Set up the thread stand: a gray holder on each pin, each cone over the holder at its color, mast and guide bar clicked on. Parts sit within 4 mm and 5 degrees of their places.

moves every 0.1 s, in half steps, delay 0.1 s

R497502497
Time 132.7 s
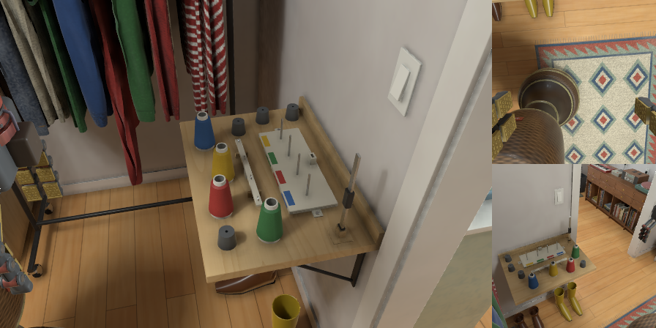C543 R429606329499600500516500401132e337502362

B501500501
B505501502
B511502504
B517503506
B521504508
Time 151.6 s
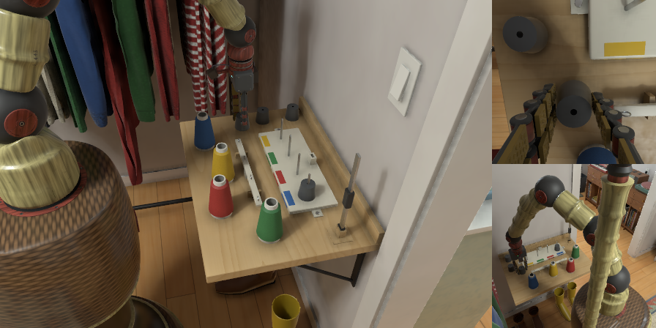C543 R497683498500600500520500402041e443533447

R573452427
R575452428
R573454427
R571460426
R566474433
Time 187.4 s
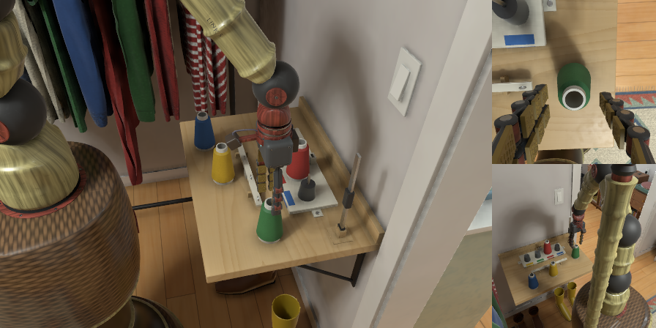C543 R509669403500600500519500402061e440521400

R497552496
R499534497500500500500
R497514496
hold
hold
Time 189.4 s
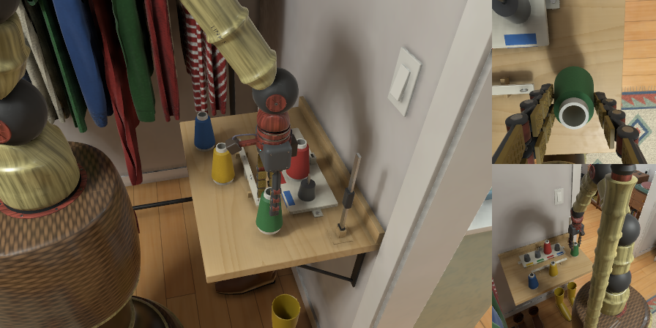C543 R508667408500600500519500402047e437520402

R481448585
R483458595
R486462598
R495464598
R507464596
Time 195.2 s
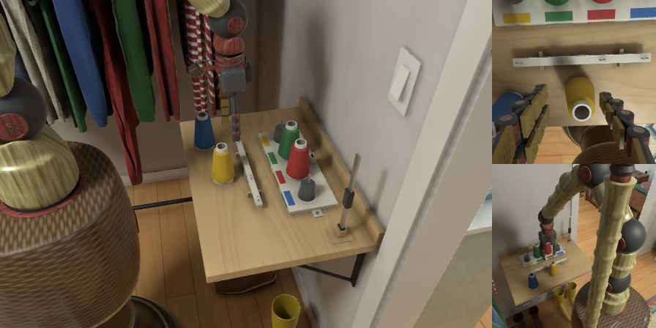C543 R484659455501600500520500402061e419513417

R466524483
R490522493
hold
R499504497
hold
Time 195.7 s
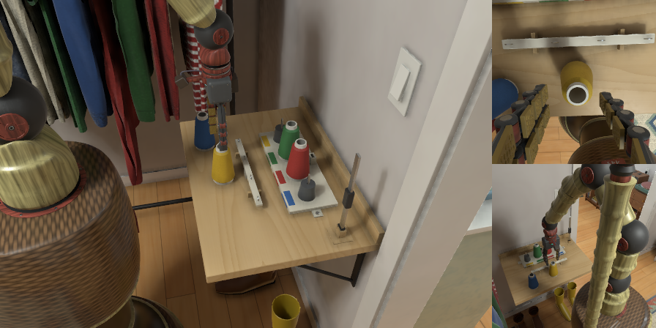C543 R480664453500600500520500402061e419514417

hold
hold
R502516492
R503532490
R503552490
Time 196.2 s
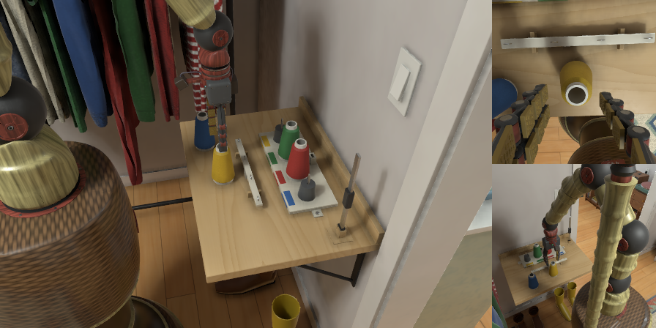C543 R480667452500600500520500402061e421515418

R504560493
R501552494
R498532495
R497514496
hold
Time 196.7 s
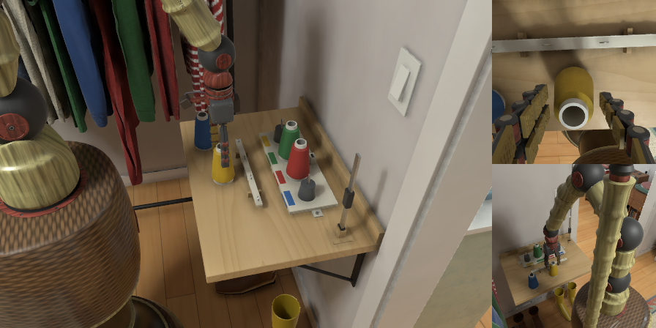C543 R481677452500600500520500402061e428520422

hold
hold
R500502496502500501479
hold
R500500496
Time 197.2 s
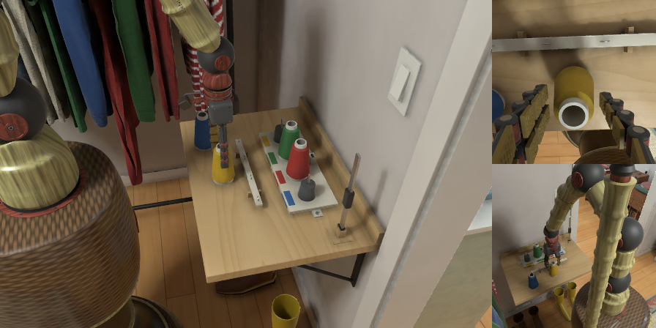C543 R480677452499600500520501402061e428520421

hold
R499500497
hold
hold
hold
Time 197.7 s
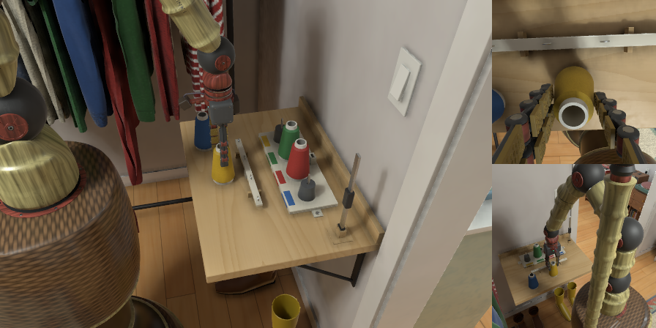C543 R480677452499600500520501402048e428520421

hold
R500502496500500500491
R500498496
R500486496
R501466498
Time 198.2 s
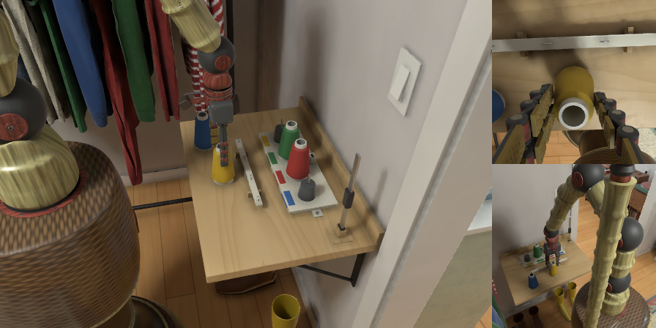C543 R481676452499600500520500402047e428519421

R510438507
R522416518
R543416535
R560430549
R573448560500502500500
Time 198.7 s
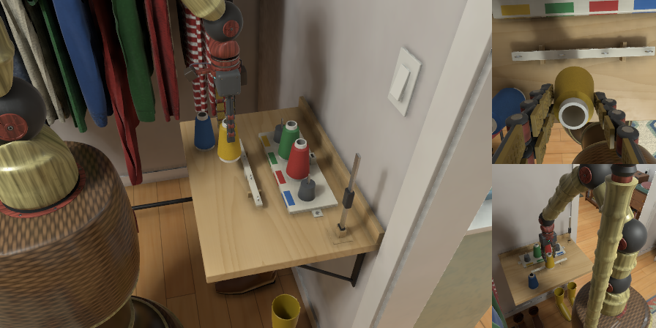C543 R489657459500600500520500402047e422514420

R577462564
R578472567
R578478567
R578484567
R578488567
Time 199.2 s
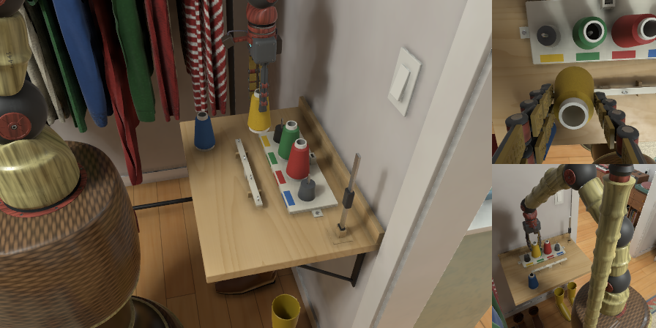C543 R510650478499600499519500402047e435520429

R573498560
R560508549
R535516529
R512518511
R501512498
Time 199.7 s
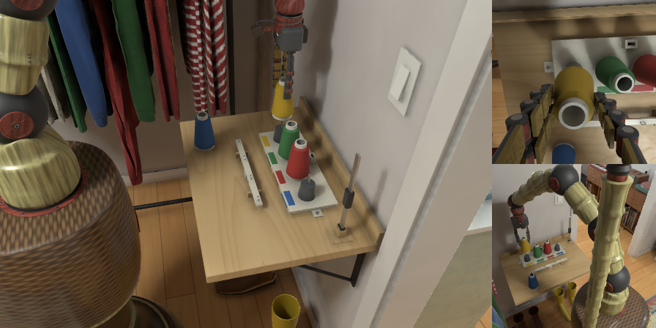C543 R524652490500600500519500402047e445528437

hold
hold
hold
R499518497
R499536497
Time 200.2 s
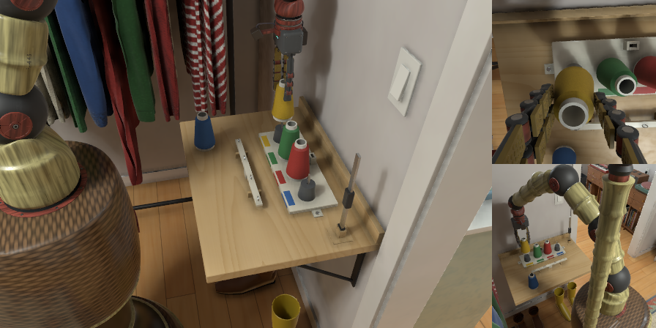C543 R524654489500600500519500402047e446529437

R499558497
R499568497
R497572496
R497562496
R497542496
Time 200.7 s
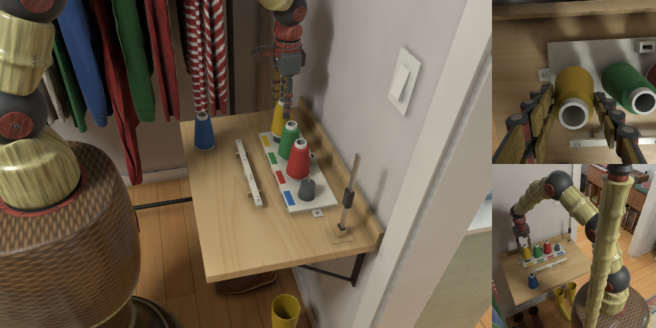C543 R524671490500600500519500402047e451536441

R497524496
R499508497
hold
hold
R497504496500500500515
hold
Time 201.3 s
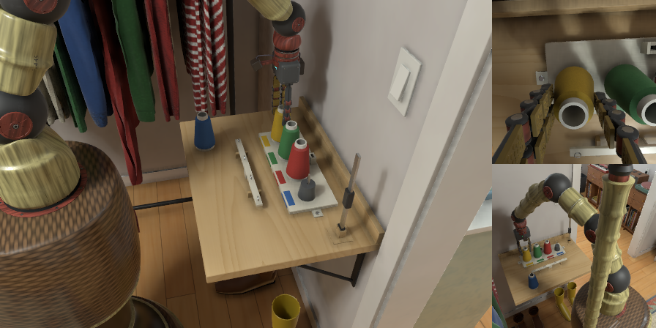C543 R524674490500600500519500402047e452538441

hold
hold
hold
hold
hold
R500498496
